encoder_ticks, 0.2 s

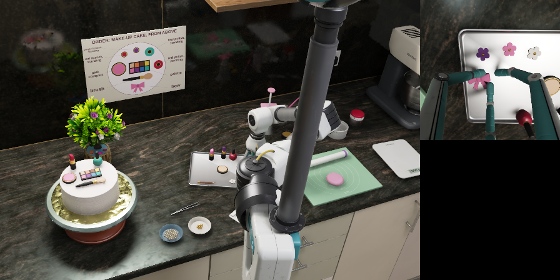R joints 84 136 -122 76 -75 56 148, -82 -756 946, 0 0 -100, 83 -56 0, 22, tips 0 -17 200, 14 8 199, -15 9 199. Torso joints 533. Base. Camera 244 844 2395, -7 -78 -62, -100 5 5
3005,3591,659,2910,1190,2687,3737,22,0,-17,200,14,8,199,-15,9,199,533,0,0,2048

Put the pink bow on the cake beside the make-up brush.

3005,3592,660,2911,1190,2687,3737,2,0,-13,198,10,6,198,-10,6,198,532,0,0,2048
